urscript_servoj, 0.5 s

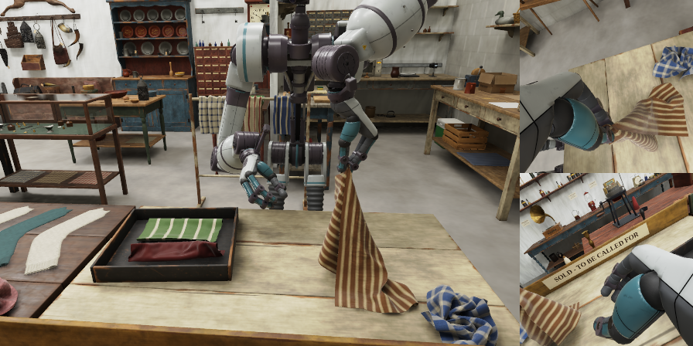R joints 8 16 -16 132 7 -56 77, 576 -53 970, 42 73 -54, 87 -50 0, 36, tips 21 30 153, 30 86 154, 6 87 154. L joints 139 25 -136 104 115 -74 172, 653 126 1099, 13 -32 -94, 37 -86 34, 0, tips 22 -55 153, 29 -70 157, 6 -58 154. Torso joints 533. Base. Camera 1499 11 1402, -93 -11 -36, -11 99 -2
servoj([0.1389, 0.2803, -0.2770, 2.3034, 0.1239, -0.9732, 1.3497]) # right
rq_move(177) # right
set_thumb([0.021, 0.030, 0.153]) # right
set_index([0.030, 0.086, 0.154]) # right
set_middle([0.006, 0.087, 0.154]) # right
servoj([2.4179, 0.4386, -2.3698, 1.8086, 2.0009, -1.2967, 3.0008]) # left
rq_move(255) # left
set_thumb([0.022, -0.055, 0.153]) # left
set_index([0.029, -0.070, 0.157]) # left
set_middle([0.006, -0.058, 0.154]) # left
set_torso([0.533])
set_base([0.000, 0.000, 0.0000])

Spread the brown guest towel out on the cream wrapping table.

rq_move(176) # right
set_index([0.030, 0.087, 0.154]) # right
servoj([2.4183, 0.4369, -2.3678, 1.8099, 2.0017, -1.2975, 3.0042]) # left
set_thumb([0.024, -0.078, 0.143]) # left
set_index([0.029, -0.047, 0.148]) # left
set_middle([0.007, -0.053, 0.151]) # left
set_base([0.000, 0.000, 0.0001])
